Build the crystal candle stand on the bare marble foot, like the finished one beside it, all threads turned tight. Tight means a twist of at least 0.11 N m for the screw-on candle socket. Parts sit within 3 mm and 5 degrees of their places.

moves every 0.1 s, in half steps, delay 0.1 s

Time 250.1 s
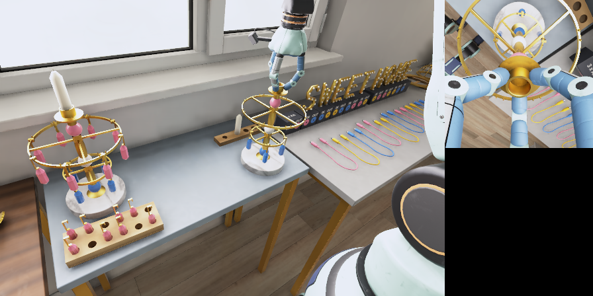C538 R549571414500600499574500567024t500480646i518511646m483510647e566472338

R498500499499610502500
R498500499499610502500
R498500499500610500500
R498500499500612500500
R498500499500612500500
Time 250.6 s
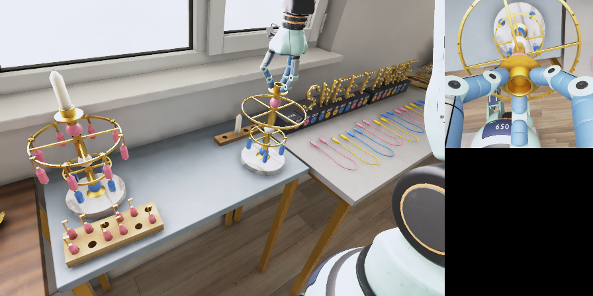C538 R548571414500600499595500470024t500480646i518511646m484510647e566472338

R500500500500608500500
R500500500502590501500
R500500500502566501500
R500500500500536500500
hold
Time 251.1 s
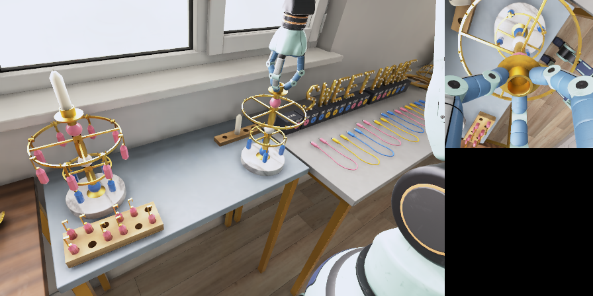C538 R548572414499600500544501410024t500479647i518510646m484510647e566472338

hold
Rt500503499i496498499m504496498
R500500500500492500500t500501500i499499500m501499500
R500500500500472500500t500499500i501501500m499501500
R500500500500450500500t500497500i503502500m497502500
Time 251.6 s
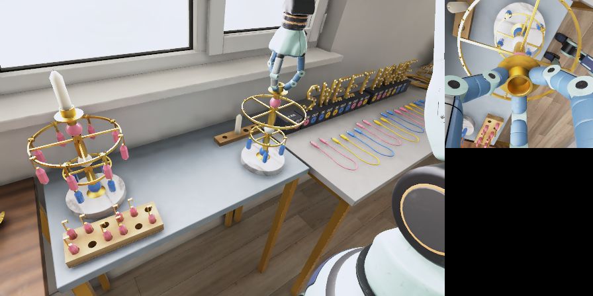C538 R548571414499600500547500411025t500479647i518511647m483510647e566472338

R500500500500420500500t500495500i505502500m496503500
R500500500500396500500t500494500i505503500m494504500
R500500500500388500500t500497500i503501500m495502500
R500500500501386498500
R500500500501386498500
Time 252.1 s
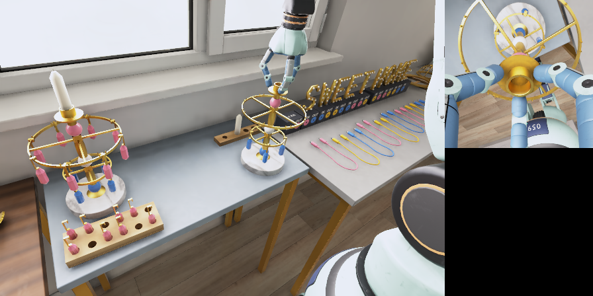C538 R548571414499600500597501477038t500473647i524513647m477513647e566472338

R500500500500384500500
R500500500498384499500
R500500500498386499500
R500500500500386500500
R500500500500386500500
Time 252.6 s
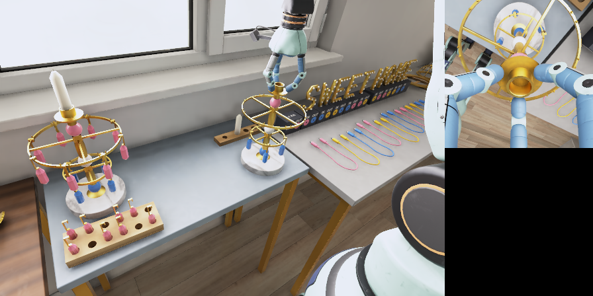C538 R548571414500600499566500575038t500473647i524513647m476513647e566472338

R500500500500386500500
R500500500500386500500
R500500500500386500500
R500500500501384498500
R500500500501386498500
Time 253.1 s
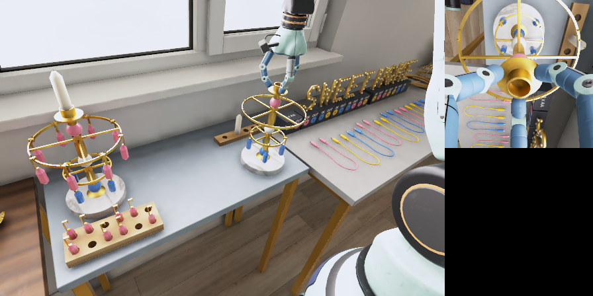C538 R548571414500600500465500594038t500473647i524513647m476513647e566472338

R500500500498386499500
R500500500498386499500
R500500500500384500500
R500500500500384500500
R500500500501386498500
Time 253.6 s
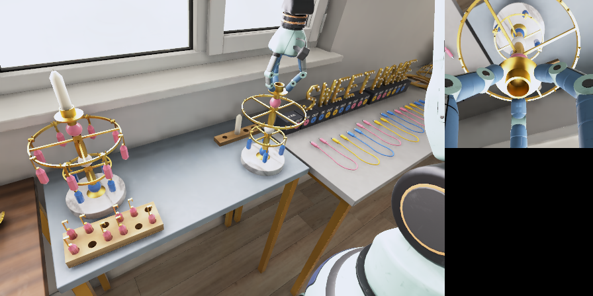C538 R548571414500600500401500514038t500473647i524513647m476513647e566472338

R500500500501386498500
R500500500500390500500
R500500500500408500500
R500500500500430500500
R500500500500460500500
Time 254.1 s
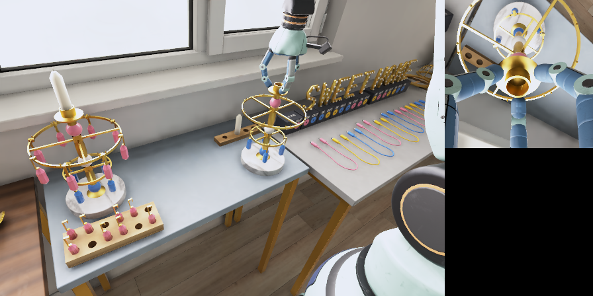C538 R548571414500600501432500427038t500473647i524513647m476513647e566472338

hold
hold
hold
Rt500506500i495498500m505497500
hold
Rt500506500i495498500m505497500
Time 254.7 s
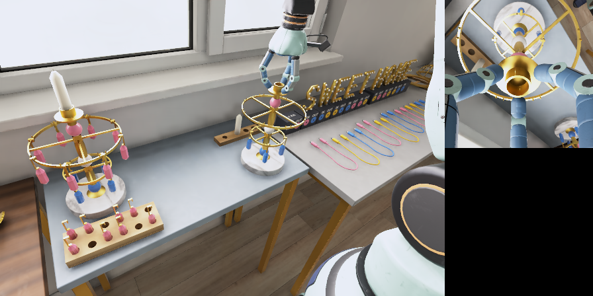C538 R548572414500600500441500420033t500476647i522512647m478512647e566472338

Ri495497500m505497500
Rt500501500i496497500m505497500
Ri495497500m503499500
Rt500505498i496498498m505498498
Rt500507497i495498497m506497496
R500502500500514500500i496498497m505497497
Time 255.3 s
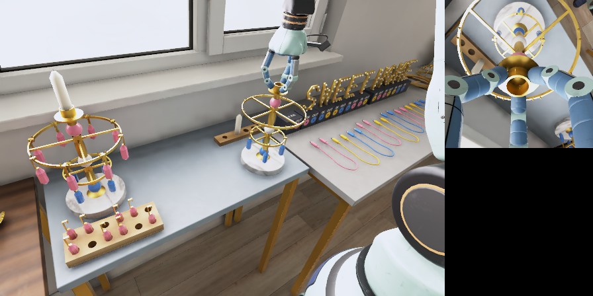C538 R548571414500600500440500420025t500478647i517510647m483510648e566472338

R500500500500538500500t500505498
R500500500500568500500m504497498
R500500500500594500500
R498500499500610500500
R498500499500614500500
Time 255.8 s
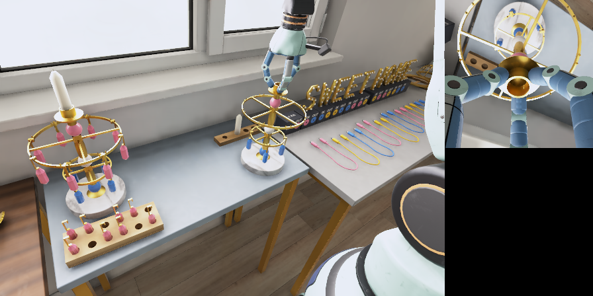C538 R548572414500600501406500466025t500479647i517510646m483510647e566472338

R500500500500614500500
R500500500499614502500t500505498m505496497
R501500498499616502500
R501500498500614500500
R498500499500616500500
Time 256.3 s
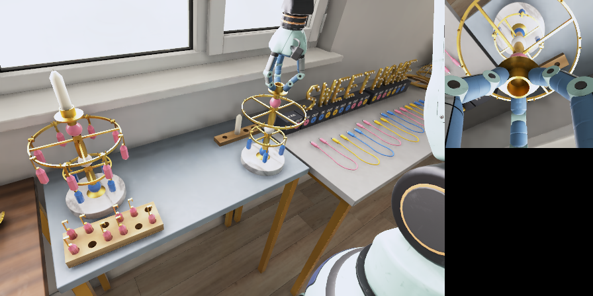C538 R548572414500600500426500567025t500480646i517511646m482510647e566472338

R498500499502614501500
R501500498502614501500
R499500497500616500500
R498500499499616502500
R500500500499616502500
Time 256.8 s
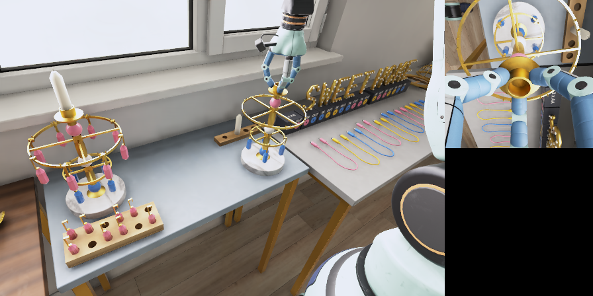C538 R548572414501600500524500597025t500480646i517511646m482511647e566472338

R500500500500614500500
R498500499500614500500
R498500499502616501500
R501500498502616501500
R499500497500614500500
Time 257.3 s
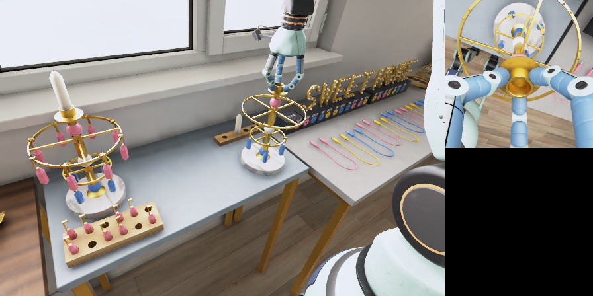C538 R548572414500600500597500525025t500480646i518511646m483511646e566472338

R498500499500614500500
R500500500500614500500
R498500499500614500500t500504499i494496498
R498500499500602500500
R500500500502582501500
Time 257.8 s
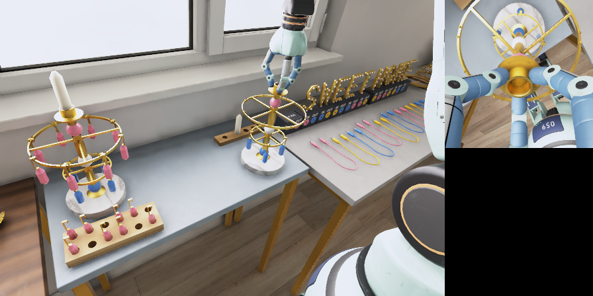C538 R548572414500600500569500428025t500480647i518510647m483510646e566472338

R500500500502554501500
R498500499500524500500
Rt500504499i495498498m503496499
hold
hold
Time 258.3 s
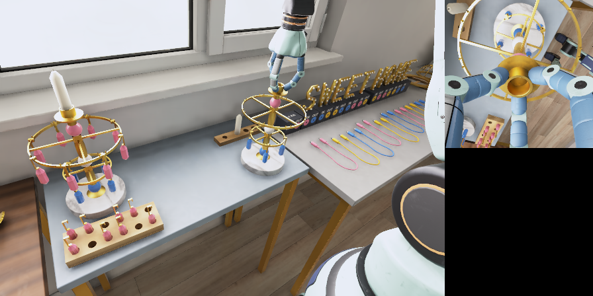C538 R548572414500600500542500409025t500479647i518510647m483510646e566472338

Rt500502499i497499499m502498499
R500500500500492500500t500500499i500499500m500500499
R500500500500472500500t500498500i502501500m498501500
R500500500500448500500t500496500i504502500m496502500
R500500500500420500500t500494500i506503500m495503500
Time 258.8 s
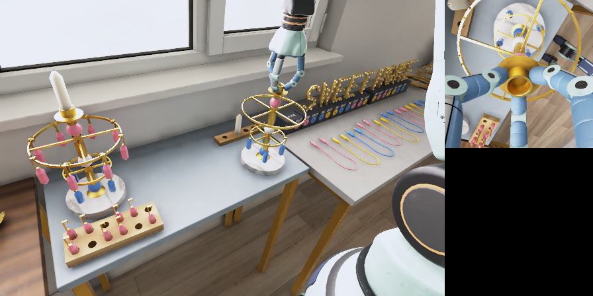C538 R548572414500600500555500417028t500478647i519511647m482510646e566472338

R502500501500398500500i504502500
R502500501498388499500t500498500m497502500
R500500500498386499500
R500500500500384500500
R500500500500386500500
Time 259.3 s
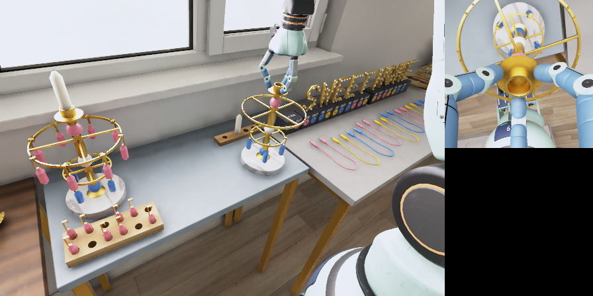C538 R548572414500600499600500500038t500473647i524513647m477513646e566472338

R500500500500386500500
R500500500500384500500
R500500500500384500500
R500500500500386500500
R500500500500384500500
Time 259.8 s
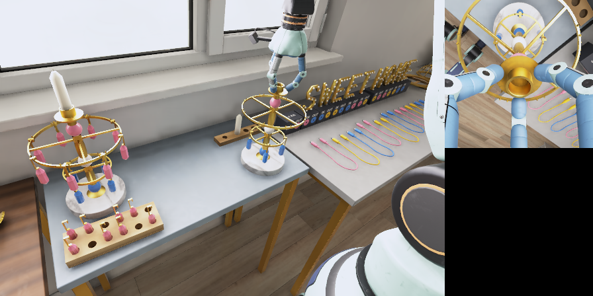C538 R548572414500600500548500588038t500473647i524513647m477513647e566472338

R500500500500384500500
R500500500501386498500
R500500500501386498500
R500500500498384499500
R500500500498386499500
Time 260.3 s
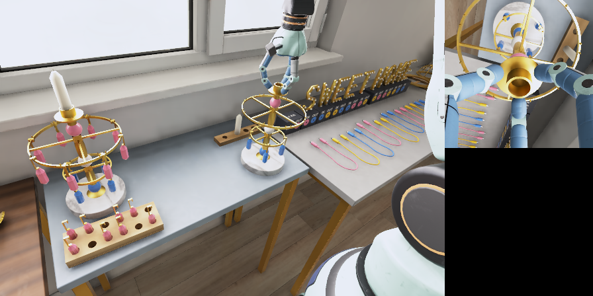C538 R549572414500600500445500583038t500473647i524513647m477513647e566472338

R500500500500384500500
R500500500500384500500
R500500500501386498500
R500500500501386498500
R500500500500384500500
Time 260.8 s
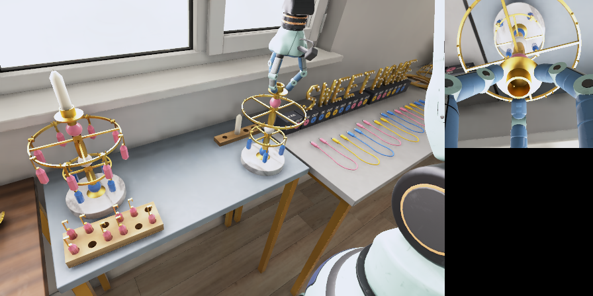C538 R549572414500600501400500491038t500473647i524513647m477513647e566472338

R500500500500388500500
R500500500500406500500
R500500500500430500500
R500500500500462500500
R500500500501488498500
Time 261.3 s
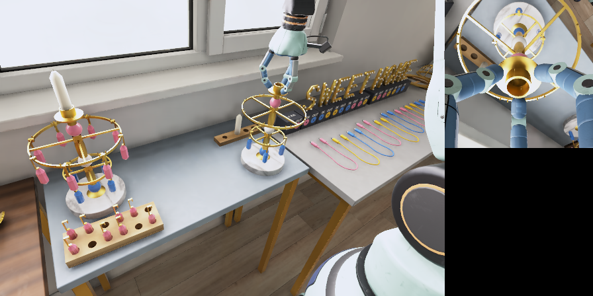C538 R548572414499600500441500419038t500473647i524513647m477513647e566472338

hold
R500500500500500500500
hold
R500500500
Rt500506500i495498500m504498500
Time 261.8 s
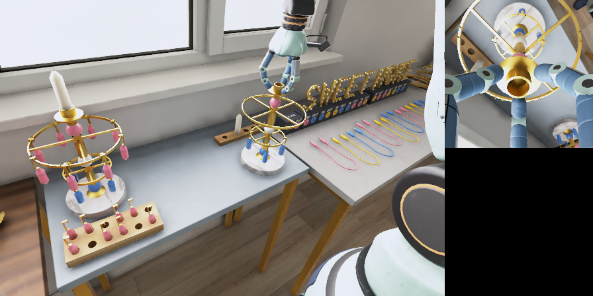C538 R549572414500600501442500418038t500473647i524513647m477513647e566472338

hold
Rt500506500i495497500m504498500
Rt500506500i495497500m504497500
Rt500501499i495497499m504497500
Ri495497500m504497500
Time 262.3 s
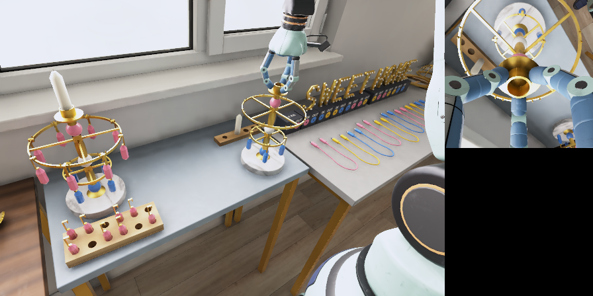C538 R549572414500600501442500418026t500479647i518510647m482510647e566472338

Rt500505498i496498498m503498498
Rt500510497i492496496m507496496
Rt500514495i487493493m512494494
Rm512493494
R498500499500504500500
R498500499500528500500i488492493
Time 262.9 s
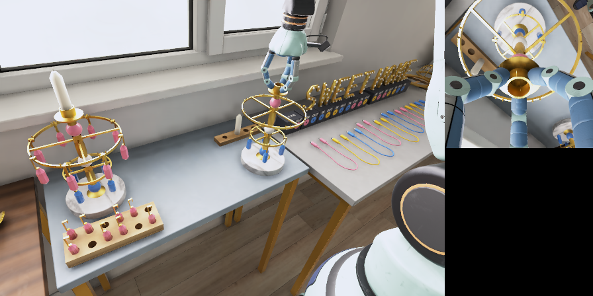C538 R549572414500600501441500419023t500481647i517510647m483510646e566472338

R498500499500554500500
R498500499500584500500
R500500500499606502500
R500500500499616502500
R500500500500616500500
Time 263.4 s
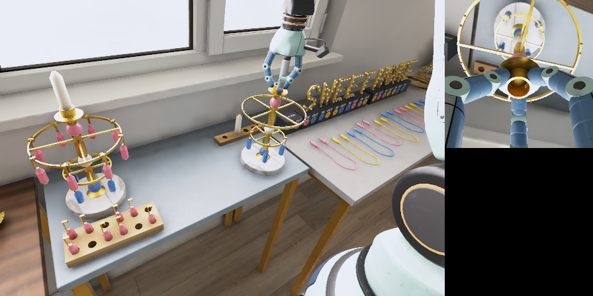C538 R549572414500600500401500486023t500481647i517510646m483510646e566472338

R498500499500614500500
R498500499500616500500
R500500500500616500500
R500500500502616501500
R500500500502618501500
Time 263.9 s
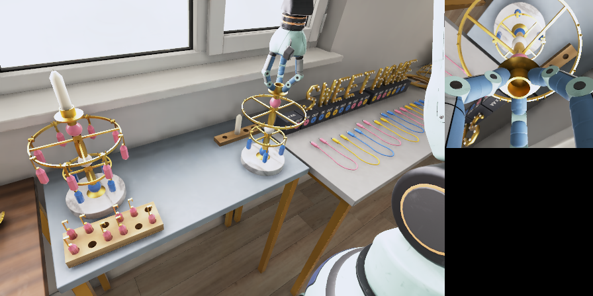C538 R548572414501600500442500581023t500481647i517510646m483510646e566472338

R500500500499616502500
R500500500499616502500
R500500500502612501500
R500500500502594501500
R500500500500572500500
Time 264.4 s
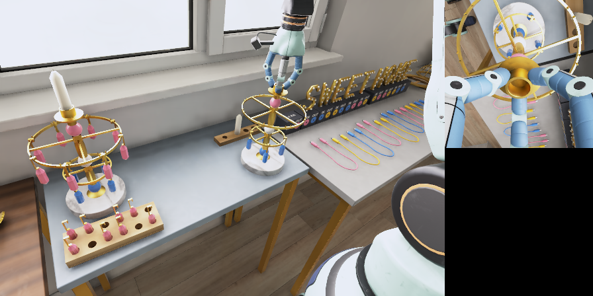C538 R548572414500600500539500592023t500481647i517510646m483511646e566472338

R500500500500562500500
R500500500500560500500
R501500498500560500500
R501500498500560500500
R500500500500560500500
